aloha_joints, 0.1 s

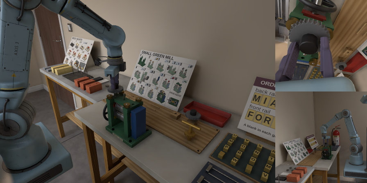R joints 30 12 21 115 -22 64 34, 452 -79 1071, 0 1 -100, 84 54 1, 38. Torso joints 519. Base. Camera 0 -670 1369, 64 64 -42, 71 -71 -1
[0.524, 0.203, 0.368, 2.005, -0.376, 1.109, 0.587, 0.53, 0.519, 0.000, 0.000, 0.000]

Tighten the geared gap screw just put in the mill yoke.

[0.566, 0.190, 0.426, 2.028, -0.383, 1.100, 0.169, 0.53, 0.519, 0.000, 0.000, 0.000]
